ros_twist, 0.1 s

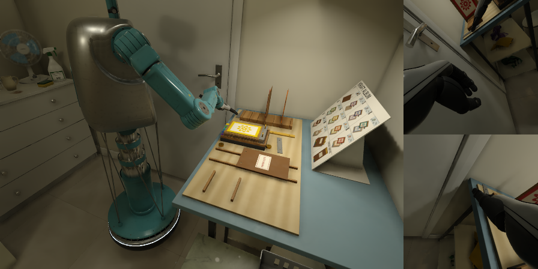R 511 -125 0, -1 12 -99, 100 7 0, 30, tips 56 104 74, 27 144 97, 5 153 103. L 370 178 62, 0 0 -100, -87 50 0, 15, tips 15 -32 124, 21 -62 125, 4 -62 126. Base. Camera -116 -969 540, 43 74 -52, 86 -51 -1

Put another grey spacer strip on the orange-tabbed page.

right_twist: {linear: {x: 0.005, y: -0.004, z: 0.034}, angular: {x: 0.00, y: 0.00, z: 0.00}}
right_gripper: {position: 0.028}
right_thumb: {thumb_x: 0.000, thumb_y: 0.000, thumb_z: 0.000}
right_index: {index_x: 0.000, index_y: 0.000, index_z: 0.000}
right_middle: {middle_x: -0.006, middle_y: -0.011, middle_z: -0.002}
left_twist: {linear: {x: 0.000, y: 0.000, z: 0.000}, angular: {x: 0.00, y: 0.00, z: 0.00}}
left_gripper: {position: 0.015}
left_thumb: {thumb_x: 0.000, thumb_y: 0.000, thumb_z: 0.000}
left_index: {index_x: 0.000, index_y: 0.000, index_z: 0.000}
left_middle: {middle_x: 0.000, middle_y: 0.000, middle_z: 0.000}
cmd_vel: {linear: {x: 0.000, y: 0.000}, angular: {z: 0.00}}
